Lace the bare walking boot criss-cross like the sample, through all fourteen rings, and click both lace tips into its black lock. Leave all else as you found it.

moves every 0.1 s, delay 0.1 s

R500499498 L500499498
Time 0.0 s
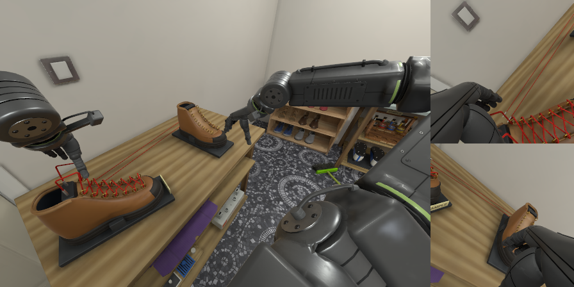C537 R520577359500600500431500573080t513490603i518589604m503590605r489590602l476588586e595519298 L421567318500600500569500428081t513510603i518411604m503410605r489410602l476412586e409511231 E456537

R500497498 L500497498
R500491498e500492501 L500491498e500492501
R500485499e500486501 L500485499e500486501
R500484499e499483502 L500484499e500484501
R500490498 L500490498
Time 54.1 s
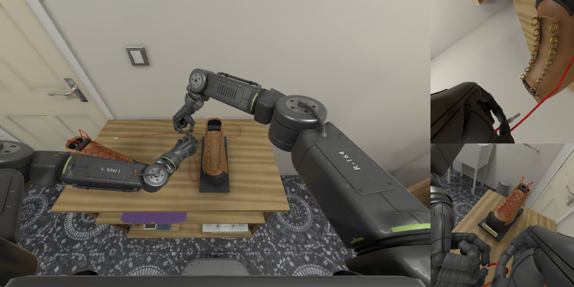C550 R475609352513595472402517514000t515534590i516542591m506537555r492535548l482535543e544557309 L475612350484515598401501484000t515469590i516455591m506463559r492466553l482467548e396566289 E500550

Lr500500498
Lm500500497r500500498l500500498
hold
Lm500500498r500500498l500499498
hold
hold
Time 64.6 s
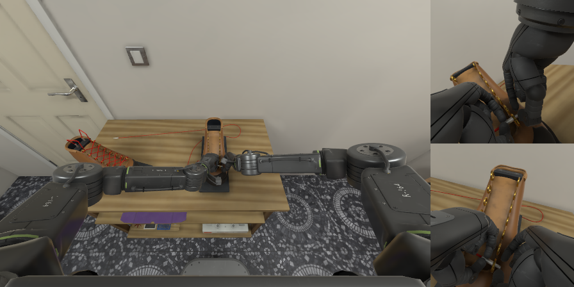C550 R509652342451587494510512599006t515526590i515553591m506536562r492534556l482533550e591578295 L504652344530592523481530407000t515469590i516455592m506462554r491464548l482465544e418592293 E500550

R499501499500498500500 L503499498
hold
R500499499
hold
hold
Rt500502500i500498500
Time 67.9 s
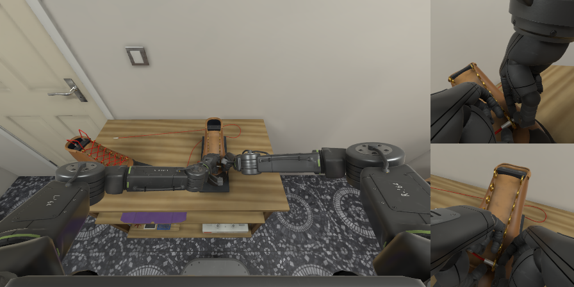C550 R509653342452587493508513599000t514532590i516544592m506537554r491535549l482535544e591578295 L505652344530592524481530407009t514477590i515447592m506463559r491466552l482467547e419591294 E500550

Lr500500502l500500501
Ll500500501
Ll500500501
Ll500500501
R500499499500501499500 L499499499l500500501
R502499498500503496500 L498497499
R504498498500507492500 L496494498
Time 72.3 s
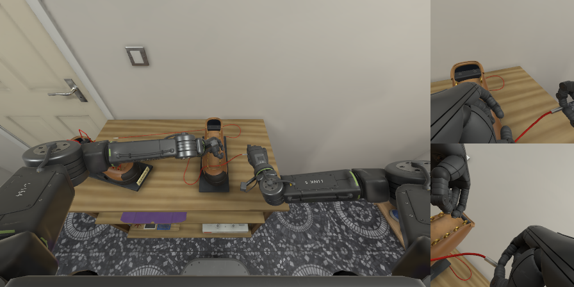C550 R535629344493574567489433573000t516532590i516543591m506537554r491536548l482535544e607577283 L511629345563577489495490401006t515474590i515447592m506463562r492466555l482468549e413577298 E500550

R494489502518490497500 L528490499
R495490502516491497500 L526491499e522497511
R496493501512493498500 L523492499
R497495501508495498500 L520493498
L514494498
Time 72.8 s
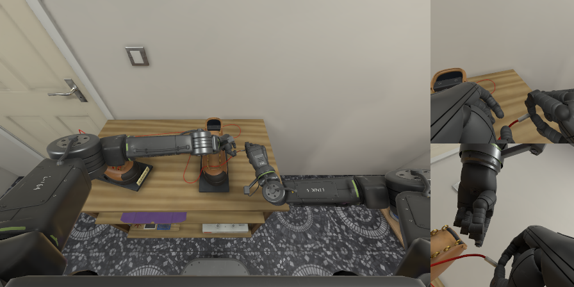C550 R533624346486556582477418552000t516532590i516543591m506537554r491536548l482535544e607580279 L523625344563577489495490401006t515474590i515447592m506463562r492466555l482468549e422577303 E500550

R498498499502499500500 L509496499
L504497499
R499499499
hold
hold
hold
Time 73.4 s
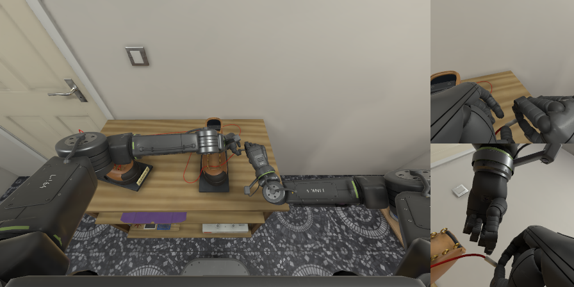C550 R533624346485554583476417550000t516532590i516543591m506537554r491536548l482535544e607581279 L527624344563577489495490401006t515474590i515447592m506463562r492466555l482468549e426577304 E500550

L501501498500500503500
L502503498500500505500
L504505499500500508500
L505506499500500509500
L505504499500500508500
Rt500504499 L503502498500500506500
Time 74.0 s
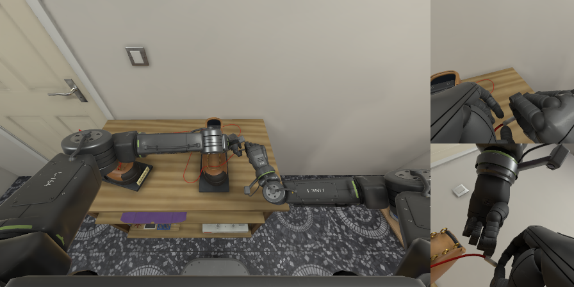C550 R533624346485554583476417550000t516532590i516543591m506537554r491536548l482535544e607581279 L528626344556582489496489401006t515474590i515447592m506463562r492466555l482468549e430576306 E500550

L501501499
hold
hold
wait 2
Lt500498500i500503500
Lt499496500i500505500
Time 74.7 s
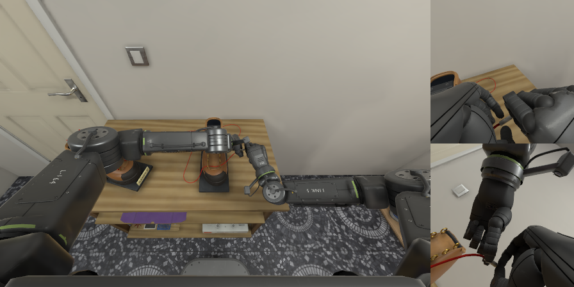C550 R533624346485554583476417550000t515532590i516543592m506537554r491536548l482535544e607581279 L529627344552585489497489401006t515474590i515447592m506463562r492466555l482468549e432575307 E500550

hold
Lt500497500i501505500
Lt500498500i500505500
Lt500498501i500505500
Lt500501500i500501499
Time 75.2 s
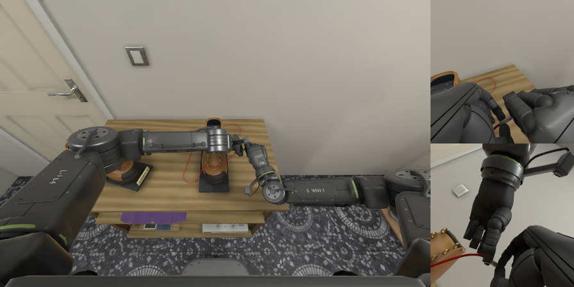C550 R533624346485554583476417550000t515532590i516543592m506537554r491536548l482535544e607581279 L529627344552585489497489401000t514470590i515454592m506463562r492466555l482468549e432575307 E500550

Lt501499499i501503498m500500499
Lt501497498i501504497m500500497r500500498l501499498
hold
Lt500496498m500500497r500500498
Li501504498m500500497r500500498l500500498
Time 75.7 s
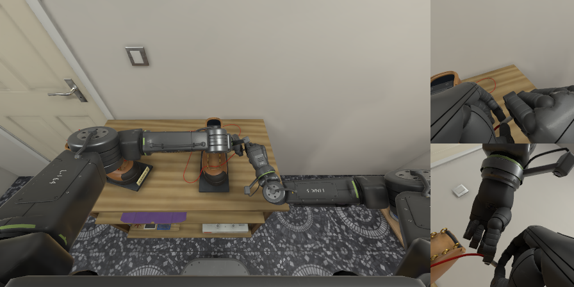C550 R533624346485554583476417550000t515532590i516543592m506537554r491536548l482535544e607581279 L529627344552585489497489401000t515470590i516455591m506463560r492466553l482467548e432575307 E500550

Lr500500498
Lm500500497r500500498l500500498
Lr500500498l500499498
hold
Lm500499498r500499498
R498500500
hold
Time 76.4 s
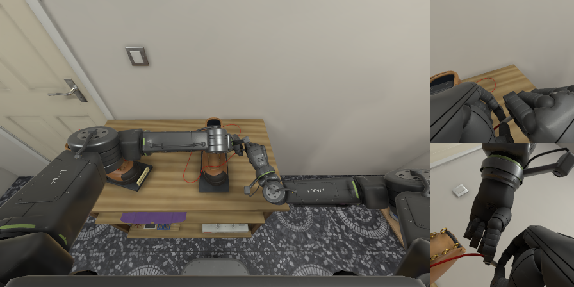C550 R533624346485554583476417550000t515532590i516543592m506537554r491536548l482535544e607581279 L529627344552585489497489401000t515470590i516455592m506463554r492465549l482466544e432575307 E500550

hold
R499499499
hold
hold
Rt500502499i500498499
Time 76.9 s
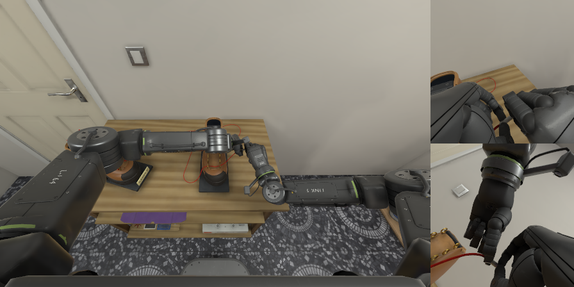C550 R533624346485554583476417550000t515532590i516543592m506537554r491536548l482535544e607581279 L528627344552585489497489401000t515470590i516455592m506462554r492465549l482466544e432575307 E500550

Rt500501500i500499500
Rt500499500i500501500
Rt500498500i500502500
Rt500497500i500503500
Rt500497500i499503500
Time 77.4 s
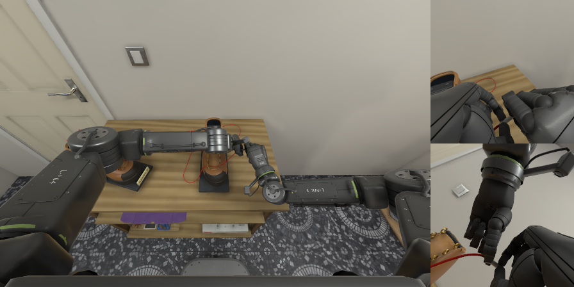C550 R533624346485554583476417550000t515530590i516545592m506537554r491536548l482535544e607581279 L529627344552585489497489401000t515470590i516455592m506462554r492465549l482466544e432575307 E500550

Rt500493500i499507500m500499503r500500501l500499502
Rt500495500m500500505l500499503
Rt500498500m499500505r500497504
Rt500501500i500502500m499500504r500498504
Rm500500503r500500502l500500501
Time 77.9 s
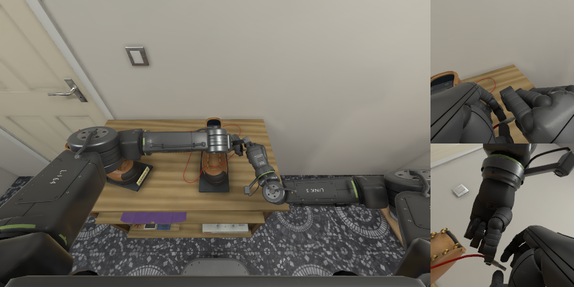C550 R533624346485554583476417550007t515525590i515552592m505537559r491534551l482533546e607581280 L529627344552585489497489401000t514470590i516455591m506462554r492465549l482466544e432575307 E500550

Rr500500502l500500501
Rl500500501
Rm500500501r500499502l500500501
Rr500500502l501500501
Rl501500501
R500498497 L494501495
R503495495l500500501 L486503488
R506492496 L477505480e477501493
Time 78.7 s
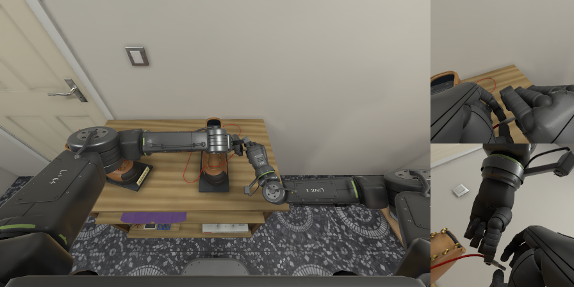C550 R533624346485554583476417550006t515526590i515553592m505537562r492534555l482533549e607581279 L528627344552585489497489401000t514470590i516455591m506462554r492465549l482466544e432575306 E500550

R509489501 L469506473
R510488507498500500500 L462508471501500501500
R510489513496501501500 L457509472502499502500
R507493514492501503500 L454510476503499504500
R503499511487501505500 L451510481505498505500e462500479
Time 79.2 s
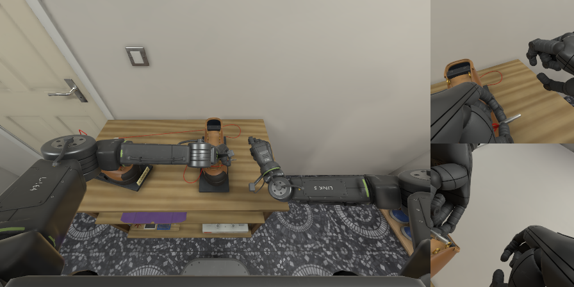C550 R537620348485556582476418552006t515526590i515553592m505537562r492534555l482533549e611577278 L514630334551586491497491400000t514470590i516455591m506462554r492465549l482466544e418577301 E500550

R499504504483501506500e501489504 L449510486507498506500e463497478
R496507498480502507500 L448509491509498507500
R491509494479502507500 L448509495509497508500
R484512492479502507500 L451510498508497508500
R474514492480501507500 L457512502505496507500
